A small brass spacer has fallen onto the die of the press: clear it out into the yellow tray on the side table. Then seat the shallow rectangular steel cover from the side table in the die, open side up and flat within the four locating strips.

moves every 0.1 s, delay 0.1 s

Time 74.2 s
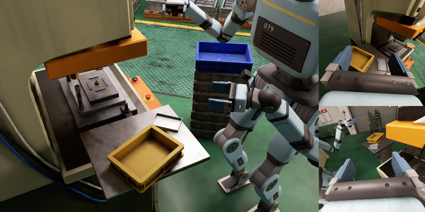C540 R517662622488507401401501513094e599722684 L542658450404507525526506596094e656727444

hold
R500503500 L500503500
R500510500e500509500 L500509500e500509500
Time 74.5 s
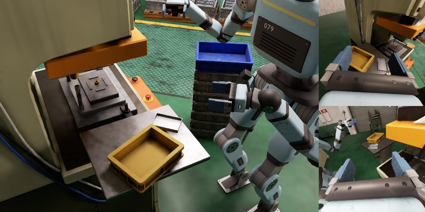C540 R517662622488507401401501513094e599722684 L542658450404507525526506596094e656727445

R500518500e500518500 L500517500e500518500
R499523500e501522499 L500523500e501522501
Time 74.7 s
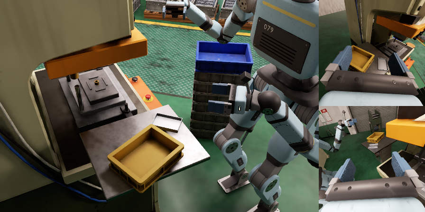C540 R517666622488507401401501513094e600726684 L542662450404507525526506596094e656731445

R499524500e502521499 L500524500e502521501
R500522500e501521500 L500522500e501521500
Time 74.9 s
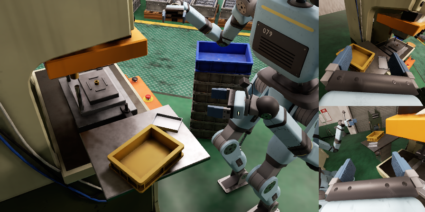C540 R517672622487507401401501513094e600731683 L542667450404507525526506596094e657736445

R501517500e498520501 L500518500e498520499
R500511500e496515502 L500511500e496515498
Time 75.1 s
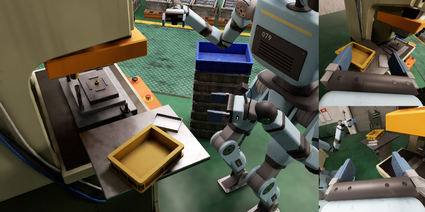C540 R517676622488507401401501513094e600735683 L542672450404507525526506596094e656740445

hold
R500500500 L500500500
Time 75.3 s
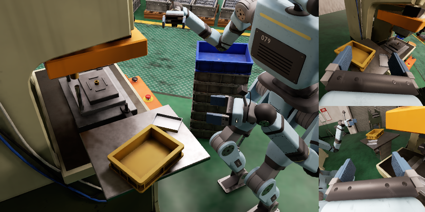C540 R517677622488507401401501513094e599737684 L542673450404507525526506596094e655742444

hold
hold
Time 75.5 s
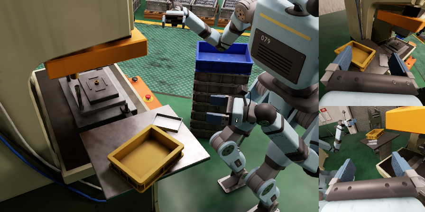C540 R517677622488507401401501513094e599737684 L542672450403507525526506596094e656742444

hold
R495505500502501499500
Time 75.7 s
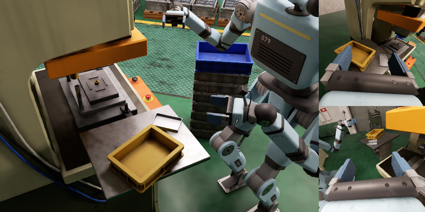C540 R517677622488507401401501513094e599737684 L542672450404507525526506596094e656742444

R489509499504503499500
R481514499506505498500
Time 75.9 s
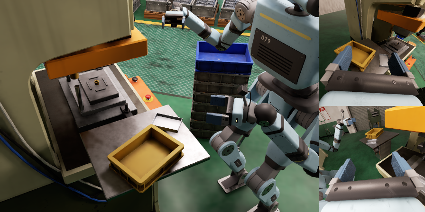C540 R515679622486510402401501515094e598736685 L542672450404507525526506596094e656742444

R473520499509506497500
R465527498511508496500
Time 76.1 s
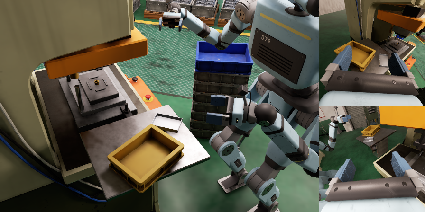C540 R509683622482517403402503519094e596734687 L542672450403507525526506596094e656742444

R460531498512511496500
R458534499511513497500
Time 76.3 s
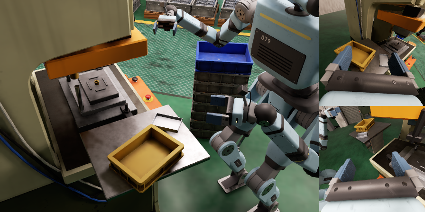C540 R500690621475526407404504527094e593731690 L542672450404507525526506596094e656742444

R458534499509514497500
R458534499508515497500
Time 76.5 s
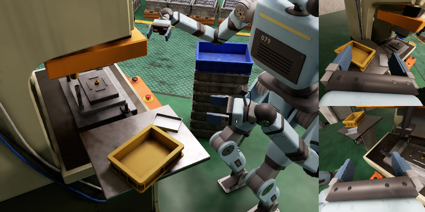C540 R491697621467533412407504537094e590729690 L542672450403507525526506596094e656742444

R458534499506516498500
R458534500504517499500
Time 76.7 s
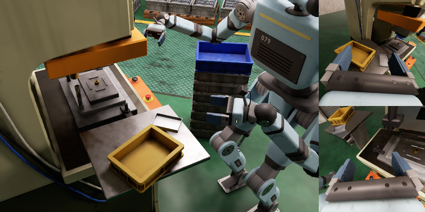C540 R482705620457537418412503547094e587728690 L542672450403507525526506596094e656742444

R459533500503518499500
R460534500502518500500e489511484
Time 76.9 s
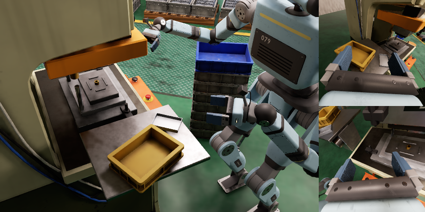C540 R473712620447540425419503558094e585729688 L542672450403507525526506596094e656742444

R460534500502518501500e489515478
R460534500501519500500
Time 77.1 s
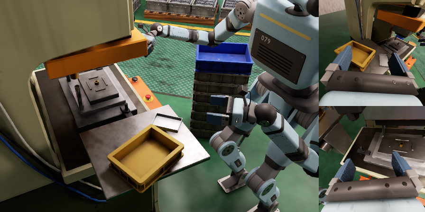C540 R464720620438540433427502569094e582733684 L542672450403507525526506596094e655742444

R461535500500519500500
R462536500500518501500
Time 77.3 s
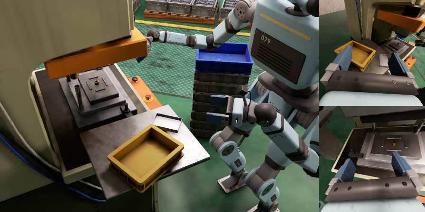C540 R455728620429541442438502578094e579736678 L542672450403507525526506596094e656742444

R462535500501518502500
R463535500500518502500
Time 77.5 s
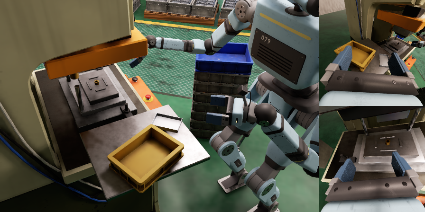C540 R447735620422540452448501586094e577740670 L542672450403507525526506596094e656742444

R467533501500516502500
R473528501500514501500
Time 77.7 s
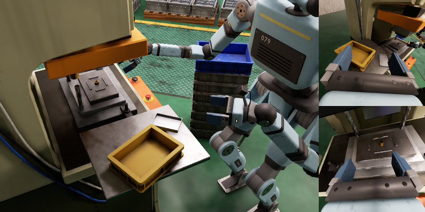C540 R439743621416539462459500591094e574744660 L542673450403507525526506596094e656742444

R478522500499511501500
R484515500499508501500
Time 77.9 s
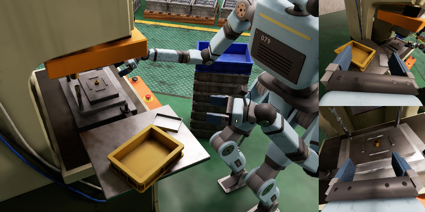C540 R434748621413538469467500594094e572746653 L542672450403507525526506596094e656742444

R490510500500506501500
R495505500
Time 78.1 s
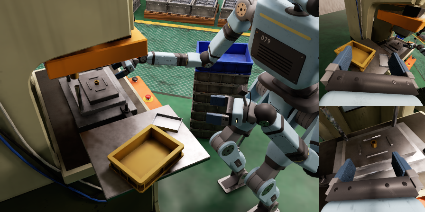C540 R432750621411538473471500596094e571747649 L542672450403507525526506596094e656742444

hold
hold
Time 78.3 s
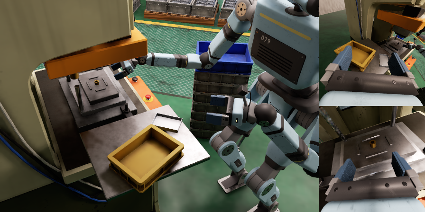C540 R431751621411537474472500596094e571747648 L542672450403507525526506596094e656742444

hold
R494501499500500501460
R486502497499501503460
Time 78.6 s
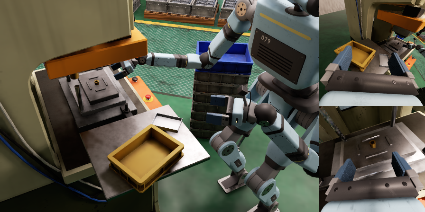C540 R431751621411537474472500596094e570746648 L542672450403507525526506596094e656742444

R476503494499501504460
R469504492498500505460
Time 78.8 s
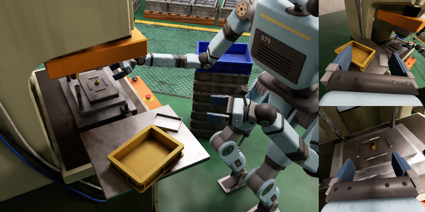C540 R427751620410535474472500596082e566745646 L542672450403507525526506596094e656742444

R466505491498500506470
R467506491498501507500
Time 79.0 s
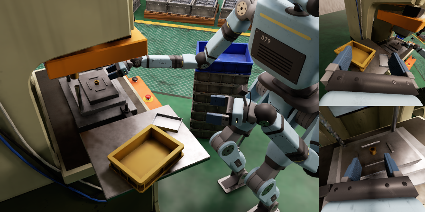C540 R420752618409530473472500596043e559742644 L542673450404507525526506596094e656742444

R468506491498500506500
R472507492499500505500
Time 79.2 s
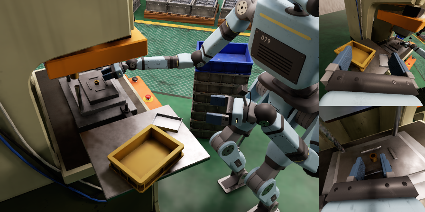C540 R412754616407525474473500596041e552737644 L542672450403507525526506596094e656742444

R479508496500501501500
R487508497501500497500
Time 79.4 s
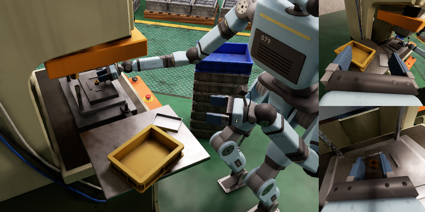C540 R407755614406522474473500596041e547733644 L542672450403507525526506596094e656742444

R493505498502500495500
R497505499502500494500
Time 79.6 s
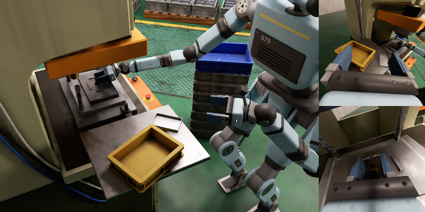C540 R404757614407525474473500596041e545732642 L542673450403507525526506596094e656742444

R498505499501500494500
R498504500501500494500
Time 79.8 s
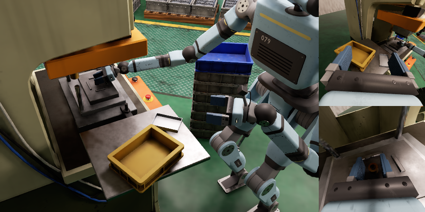C540 R404758613408530474473500596041e544732640 L542672450403507525526506596094e656742444

R499504500502500494500
R500503500501500495500
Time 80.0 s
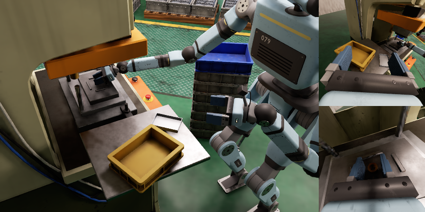C540 R403759613410534474473500596041e543732639 L542672450404507525526506596094e656742444

R500502500
hold
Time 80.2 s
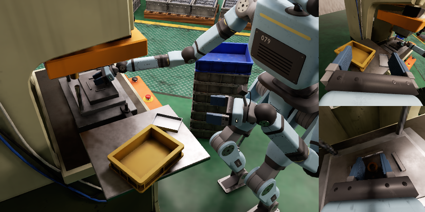C540 R403759613411537475473501596041e543731638 L542672450404507525526506596094e656742444

hold
R500500500501500500460
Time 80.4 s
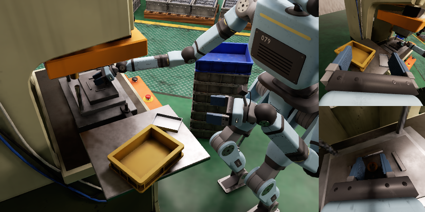C540 R403759613411537475473501596041e543731638 L542672450404507525526506596094e656742444

hold
hold
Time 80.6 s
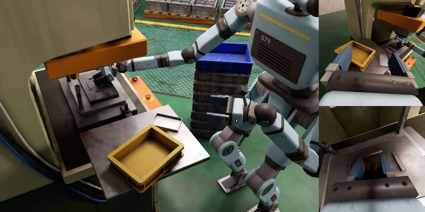C540 R403760613411538475473500596037e543731638 L542672450404507525526506596094e656742444

hold
hold
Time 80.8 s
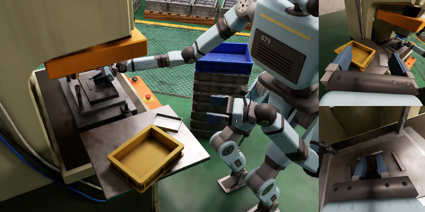C540 R403759613411538475473500596025e543731638 L542672450404507525526506596094e656742444

hold
R500498500499500502500
R501496500498500505500
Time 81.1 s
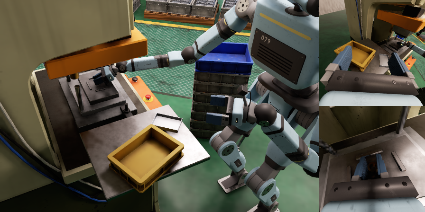C540 R403759613411537475473500596025e543732639 L542672450404507525526506596094e656742444

R502494500498500508500
R504492501498500509500
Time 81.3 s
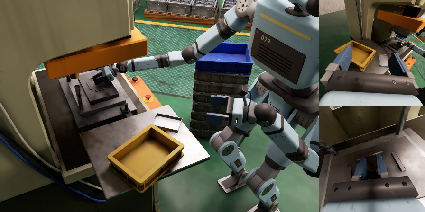C540 R403758613409533474473500596025e544732640 L542673450404507525526506596094e656742444

R511491503498500507500
R519490505498500504500
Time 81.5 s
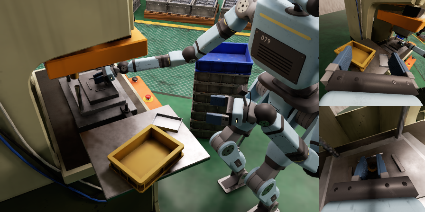C540 R405757614407526474473500596025e547734642 L542673450404507525526506596094e656742444

R530490507500499499500
R539490510502499494500
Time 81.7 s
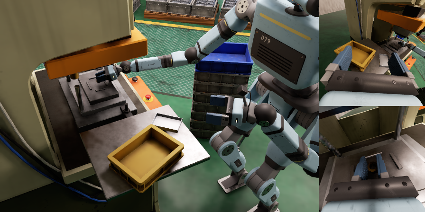C540 R410754615407525473473500596025e554739643 L542673450404507525526506596094e656742444

R546491512503499491500
R549493510503496491500
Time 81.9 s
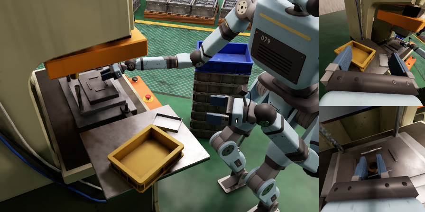C540 R419752617409531473472500596025e563744644 L542673450404507525526506596094e656742444

R547494503504490492500
R543494497504485493500
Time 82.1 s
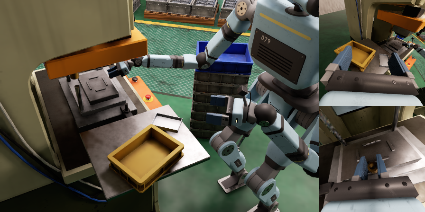C540 R430751619412537470468500595025e571746651 L542673450404507525526506596094e656742444

R540495493503483495500
R539495491503482495500e516487542
